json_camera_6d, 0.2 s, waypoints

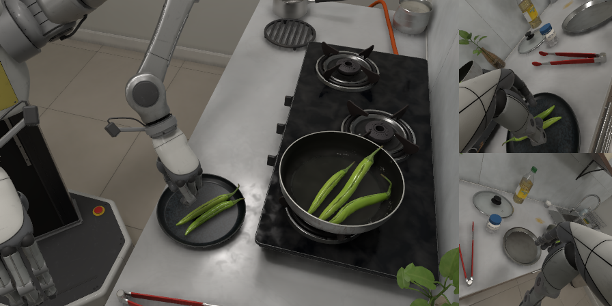R -279 149 617, -1 68 74, 47 65 -59, 104, tips 9 -10 133, 25 112 135, 7 113 135, -11 113 131. L -106 91 922, 0 67 74, -64 -57 52, 11, tips 16 -31 122, 18 -70 124, 7 -47 80, -11 -43 71. Camera 835, 1 -68 -74
{"right": {"position": [-0.279, 0.149, 0.617], "rotation": [0.880, -0.345, 0.326, 0.475, 0.651, -0.592], "gripper": 0.104, "thumb": [0.009, -0.010, 0.133], "index": [0.025, 0.112, 0.135], "middle": [0.007, 0.113, 0.135], "ring": [-0.011, 0.113, 0.131]}, "left": {"position": [-0.106, 0.091, 0.922], "rotation": [-0.772, 0.467, -0.431, -0.636, -0.571, 0.519], "gripper": 0.011, "thumb": [0.016, -0.031, 0.122], "index": [0.018, -0.070, 0.124], "middle": [0.007, -0.047, 0.080], "ring": [-0.011, -0.043, 0.071]}}

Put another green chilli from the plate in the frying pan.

{"right": {"position": [-0.279, 0.149, 0.617], "rotation": [0.880, -0.346, 0.325, 0.475, 0.650, -0.593], "gripper": 0.104, "thumb": [0.009, -0.010, 0.133], "index": [0.025, 0.112, 0.135], "middle": [0.007, 0.113, 0.135], "ring": [-0.011, 0.113, 0.131]}, "left": {"position": [-0.103, 0.101, 0.934], "rotation": [-0.783, 0.457, -0.422, -0.622, -0.580, 0.526], "gripper": 0.012, "thumb": [0.017, -0.032, 0.122], "index": [0.018, -0.070, 0.124], "middle": [0.007, -0.047, 0.080], "ring": [-0.011, -0.043, 0.071]}}
